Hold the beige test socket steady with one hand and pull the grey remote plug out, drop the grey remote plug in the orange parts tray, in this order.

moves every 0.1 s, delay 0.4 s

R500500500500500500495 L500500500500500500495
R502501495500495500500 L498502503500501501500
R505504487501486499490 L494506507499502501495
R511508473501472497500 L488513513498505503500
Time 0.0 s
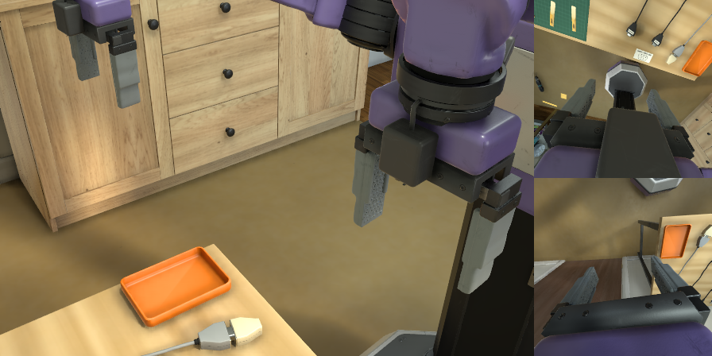C535 R449590429500600500567500426094e476568501 L532582342500600500433500574094e616521334

R516512459501458495495 L481519520498507504495
R520515448500446494500 L476525525498508505500
R523517443499440493495 L473528528497508505495e474504504
R524519441498437493500 L472530529497508505500
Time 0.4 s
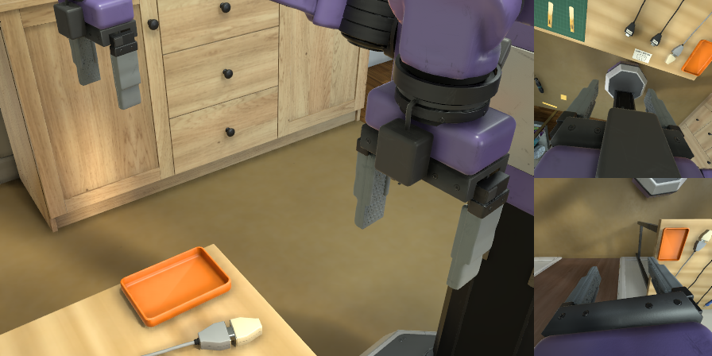C535 R451592423502600501580499440079e475568498 L530585345498600498436500577079e614521334

R525520440497437492495 L472531529497509506495
R526521440495436491500 L472532528498509506500
R526522440494436491495 L473533527498509506495
R526524441492437490500 L473534525497509506500e469510507
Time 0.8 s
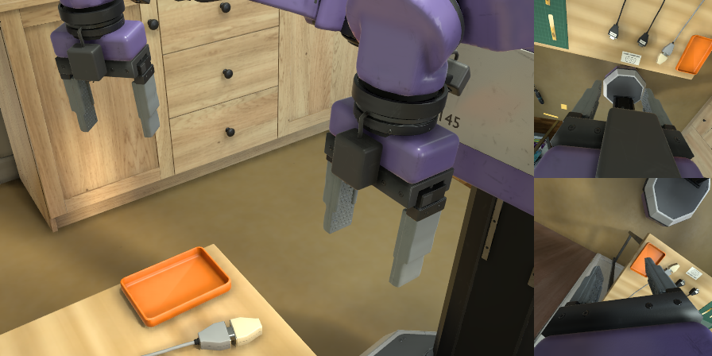C535 R458597407507600504600493495074e471565484 L522593353493600496442500582074e606522336

R526527443491437490495 L473535524497509506495
R527530445489437489500 L473537523497509506500
R527533447488438489495 L474538520498509506495
R525534454488442490500e509517456 L477538516498509506500
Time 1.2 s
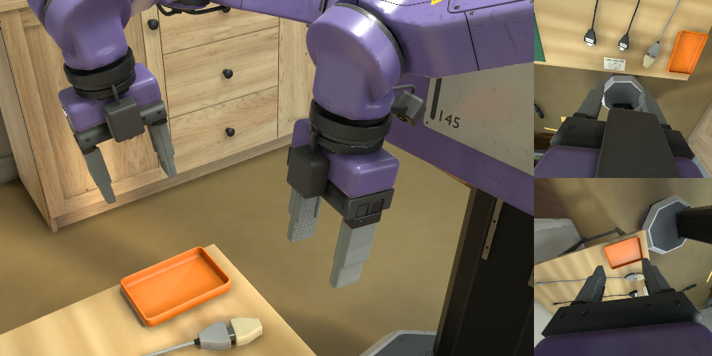C535 R466604387515599507575484564064e470565465 L512604361487599494451499587064e595524338

R522535463488449491500 L481534511497509506500
R518532475490459493500 L486529506497508506500
R513527486491469494500 L490522503498506505500
R508519494494480496500 L494515501499504503500e493506497
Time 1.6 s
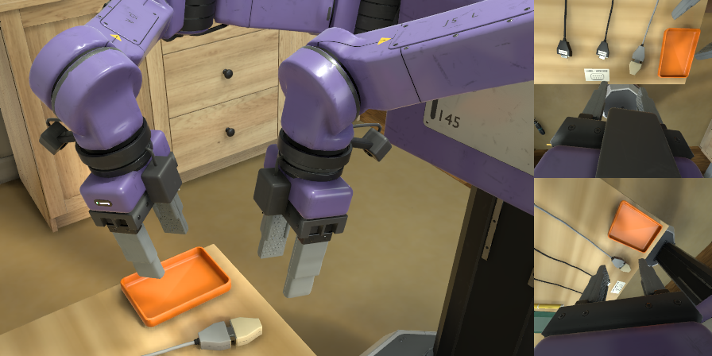C535 R476616368523597509504489599054e472568448 L503618369480598492461499592054e585529341

Le497504496
L499503500500501501500
hold
hold
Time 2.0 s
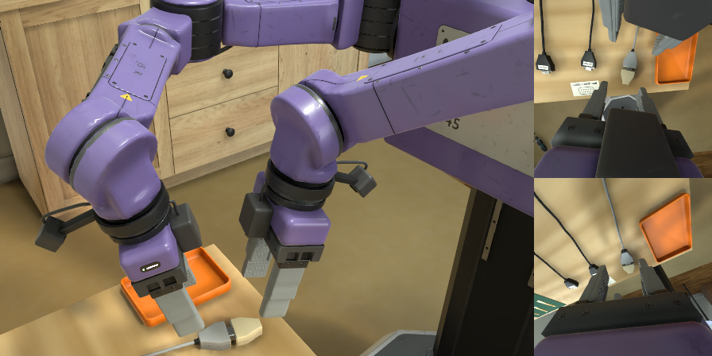C535 R481624364526596509471499596054e474573442 L499625370475596491468500595054e580532343

R501501501500500500496 L500501500500500500496
R504509505 L499509502
R507517508500500500495 L498518504500500500492
R509524510 L496525505
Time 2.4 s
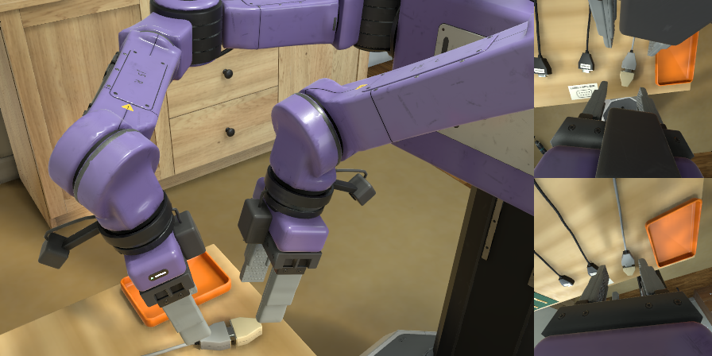C535 R481625363526596509468500595054e474573442 L499625370474596491468500595054e580532342

R509526509500501500500 L494527504
R508526506 L494525502e487513503
R507523504 L495522500e489513501
R506518502 L496517499
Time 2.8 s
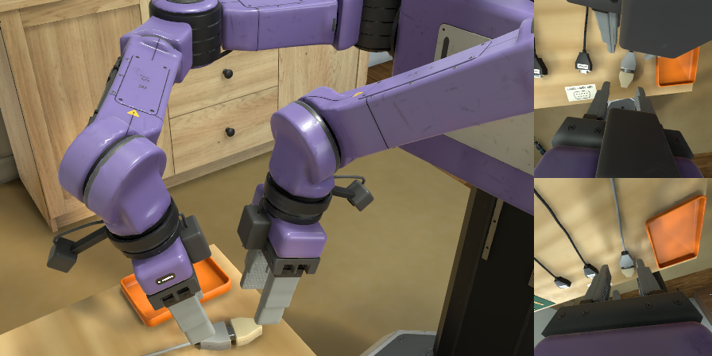C535 R483630365526596509468500595046e473576444 L499630371474596491468500595046e577534343

R504513501 L497513499
hold
hold
R501501500
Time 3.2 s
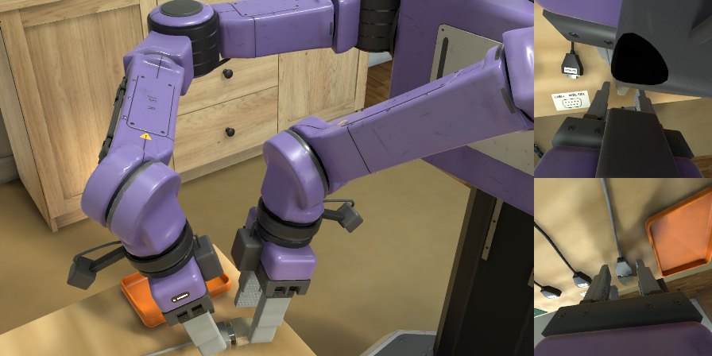C535 R485638367526596509469500595046e472580446 L497638371474596491468500595046e573538344

R501500500500500500460 L500500500500501500460
R500500500500500500460 L500500500500501500460
R500500500500500500469 L500500500500500500470
hold
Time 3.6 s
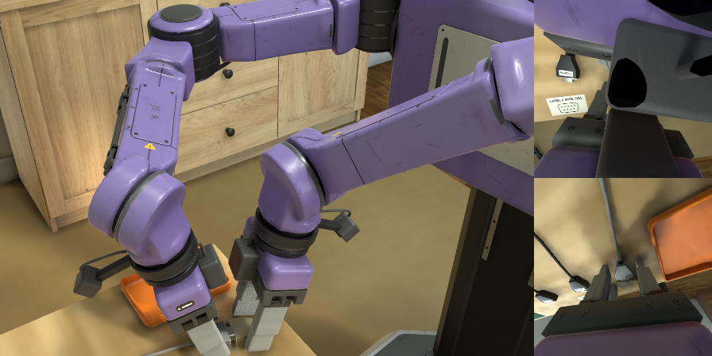C535 R486640367526596509469500595046e472581446 L496640371474596491468500595046e572539344

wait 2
R499500500499500501500 L501500500
R497500499 L501500500500500499500
R496500499 L502501501
R495501499499500502500 L503501501501500498500
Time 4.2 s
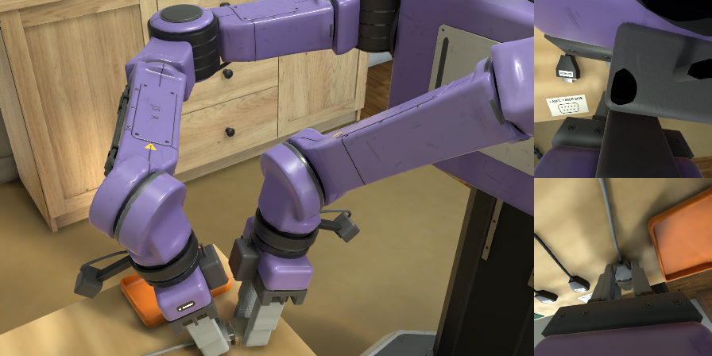C535 R486640367526596509469500595030e472581446 L496640371474596491469500595030e572539344

R494501498
R492501498
R490501497 L504501502
R488501497 L505501502
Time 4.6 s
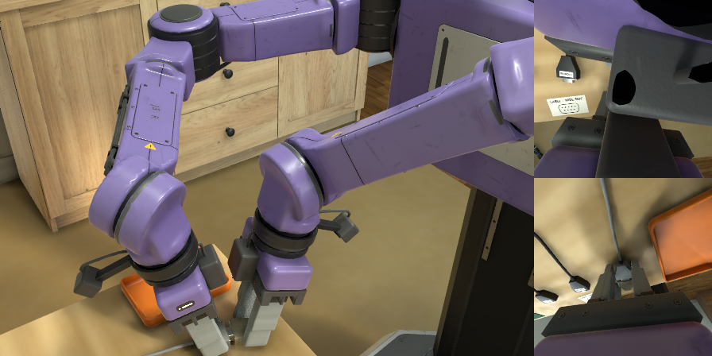C535 R485640367526596509469500595030e472582446 L496640371474596491469500595030e572539344

R487501497
R487501497
R494501498
hold
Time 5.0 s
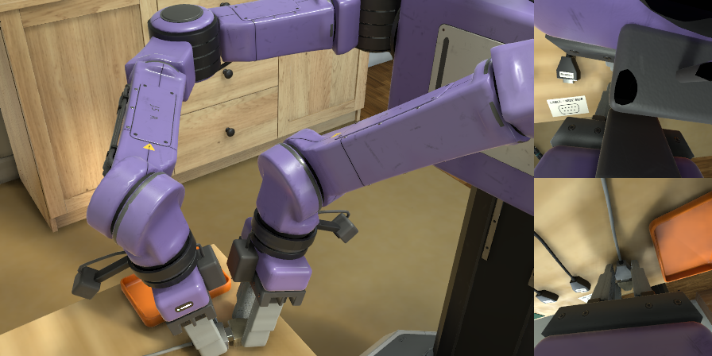C535 R484640367525596508468500595030e473581446 L496640371474596492469500595030e572540344

hold
hold
R499492502500498500500 L500501500500500499516
R497482506500496500500
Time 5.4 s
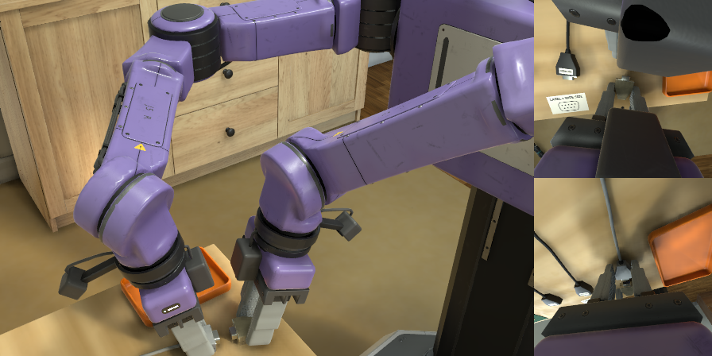C535 R481640366525597508469500595030e473581445 L497640371475597492469500595030e572539344

R493470518500491500500
R489467531501486499500 L500499500
R485476544501483499500 L502493501
R483491550501482499500 L504485501500500501508
R484508546501483499500 L508472500
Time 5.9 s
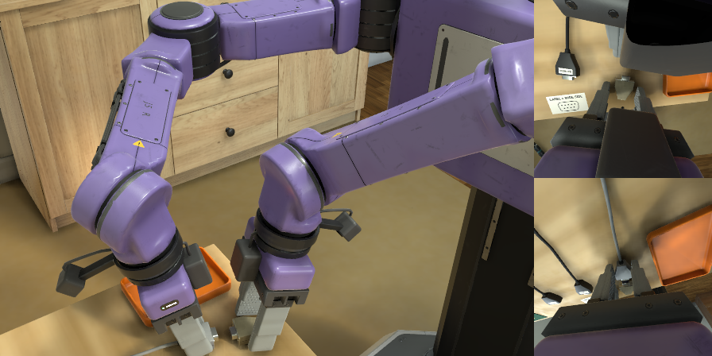C535 R481637367524597508466500594030e472578447 L497640371476597492469500595046e572540344

R487520537501485499500 L513462499500500501508e523479493
R492525524501489499500 L518456497500500501500e529477490
R496523513 L520455495499500501508e532478490
R498515505501497500500 L519462493e529481491
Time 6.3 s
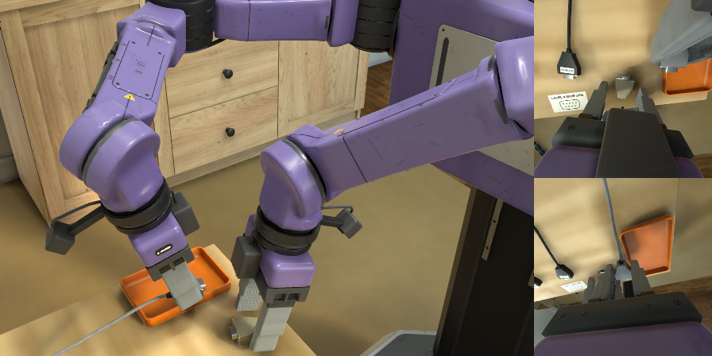C535 R475630383522597513447501585030e469573459 L498636371475597492469500595054e574537344

L515471494
L510483496500500500500
hold
R500501500
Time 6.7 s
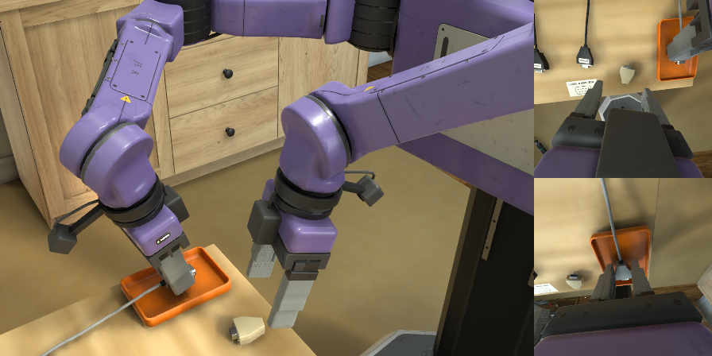C535 R472638389522596517439500579030e469575463 L504621370474596491469500595070e585529341

hold
hold
hold
R500500500500500500511
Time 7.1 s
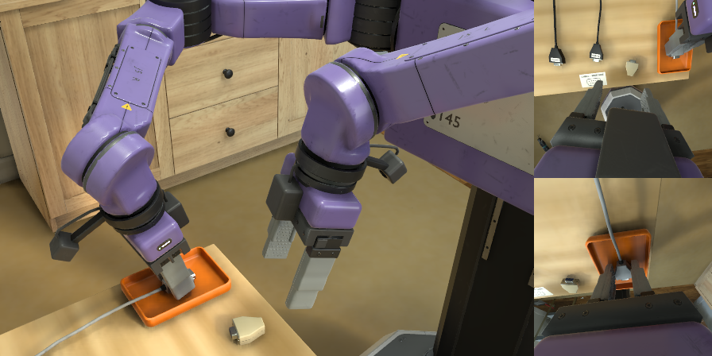C535 R472638389522596517439500579030e469575462 L507617369474596491469500595070e588527340

hold
hold
hold
R500496500
R500490500
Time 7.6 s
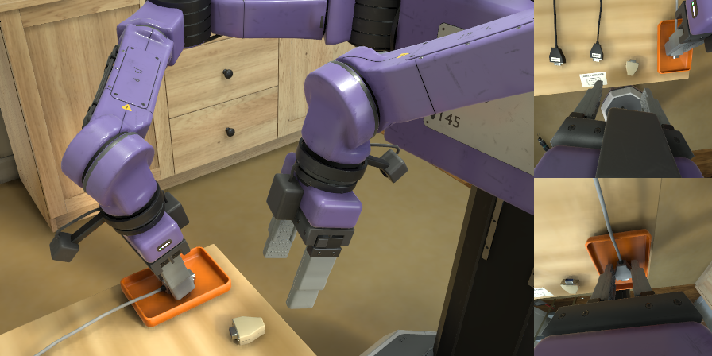C535 R472638389522596517439500579041e469575462 L507617369474596491469500595070e588527340

R500480499500500500503
R499471499e501489502
R498460498500500500516e501486498
R495452497e502481496
R494451495500500500512e504475495
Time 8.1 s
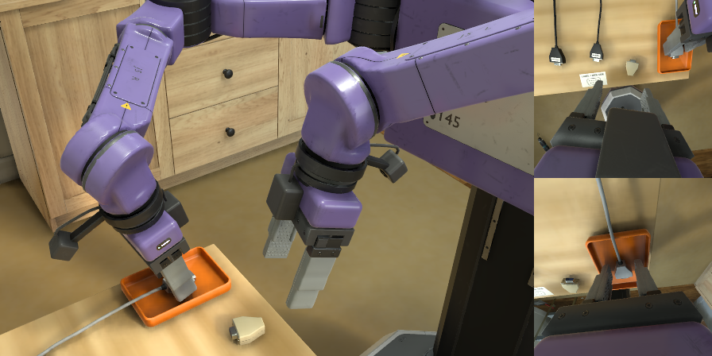C535 R472637389522596517439500579044e469574462 L506617369474596491469500595070e588527340

R495458496e504478494
R497471497
R498484498
hold
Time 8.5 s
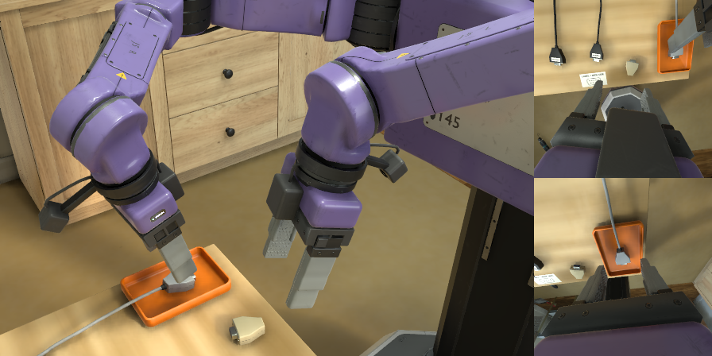C535 R471621388522596517439500579072e469568462 L506617369474596491469500595070e588527340

hold
hold
hold
hold
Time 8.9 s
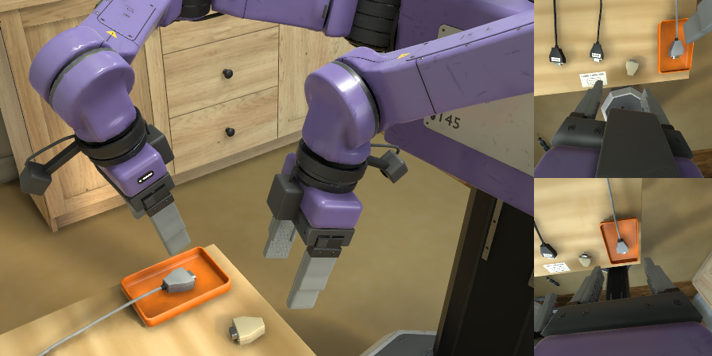C535 R470614387522596517439500579072e470564461 L507617369474596491469500595070e588527340

hold
hold
hold
hold
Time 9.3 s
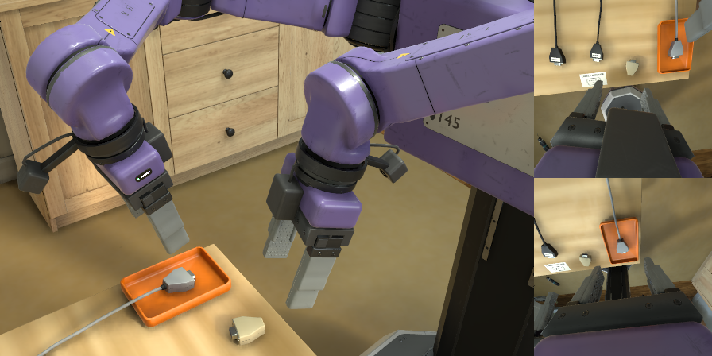C535 R470614387522596517439500579072e470564461 L507617369474596491469500595070e588527340

hold
hold
hold
hold
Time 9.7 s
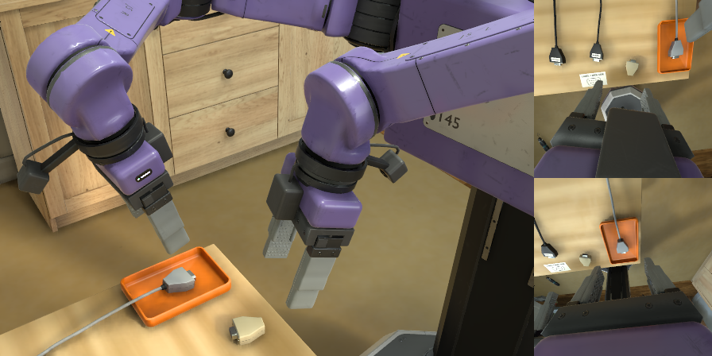C535 R470614387522596517439500579072e470564461 L507617369474596491469500595070e588527340

done
